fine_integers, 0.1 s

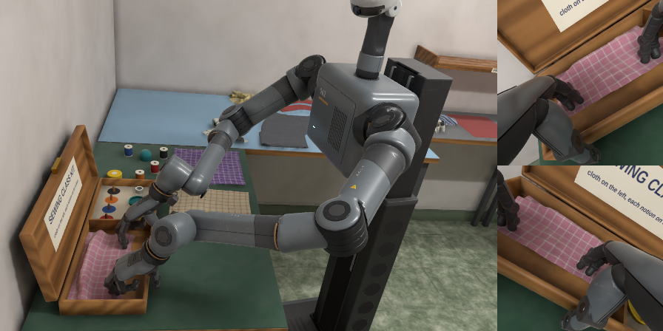R 636 23 831, -9 17 -98, 98 -18 -12, 75, tips 16 1 123, 28 92 125, 6 92 124, -13 41 67. L 662 186 831, -14 -12 -98, -98 17 12, 74, tips 17 -1 124, 28 -92 125, 6 -92 125, -13 -40 66. Camera 715 984 1625, -31 -82 -48, -95 29 12
63575,2254,83136,-22826,-18778,-574,7491,1627,61,12315,2770,9197,12460,560,9206,12428,-1314,4065,6658,66167,18625,83146,19137,-22523,78,7441,1662,-123,12380,2773,-9230,12480,560,-9200,12469,-1308,-3992,6641

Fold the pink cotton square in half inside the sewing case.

63938,2175,83019,-22812,-18774,-560,7557,1640,70,12318,2805,9213,12459,560,9338,12438,-1306,4074,6658,66748,18520,83027,19117,-22496,46,7613,1675,-130,12382,2801,-9272,12473,560,-9578,12478,-1314,-3982,6640
